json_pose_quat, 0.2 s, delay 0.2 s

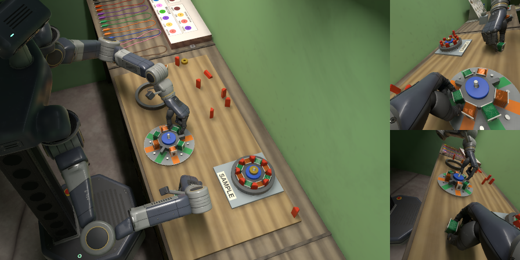R 391 -339 831, -26 11 -96, 40 92 0, 13, tips 15 28 124, 15 69 125, 6 43 74, -10 40 66, -22 39 59. L 468 -61 842, -23 -24 -94, -73 69 1, 14, tips 14 -27 124, 15 -67 125, 6 -45 63, -10 -43 55, -22 -42 51. Base. Camera 221 -947 2011, 21 58 -79, 94 -34 0
{"right": {"position": [0.391, -0.339, 0.831], "rotation": [0.138, -0.201, -0.970, -0.028], "gripper": 0.013, "thumb": [0.015, 0.028, 0.124], "index": [0.015, 0.069, 0.125], "middle": [0.006, 0.043, 0.074], "ring": [-0.010, 0.040, 0.066], "little": [-0.022, 0.039, 0.059]}, "left": {"position": [0.468, -0.061, 0.842], "rotation": [0.157, 0.389, -0.905, 0.064], "gripper": 0.014, "thumb": [0.014, -0.027, 0.124], "index": [0.015, -0.067, 0.125], "middle": [0.006, -0.045, 0.063], "ring": [-0.010, -0.043, 0.055], "little": [-0.022, -0.042, 0.051]}, "base": [0.000, 0.000, 0.000]}

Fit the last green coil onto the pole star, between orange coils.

{"right": {"gripper": 0.000, "thumb": [0.015, 0.035, 0.123], "index": [0.016, 0.062, 0.124], "middle": [0.006, 0.043, 0.073], "little": [-0.021, 0.040, 0.059]}, "left": {"position": [0.476, -0.050, 0.864], "rotation": [0.157, 0.393, -0.904, 0.064], "gripper": 0.017, "thumb": [0.014, -0.025, 0.124], "index": [0.015, -0.069, 0.125], "middle": [0.006, -0.044, 0.069], "ring": [-0.010, -0.042, 0.057], "little": [-0.022, -0.041, 0.052]}}
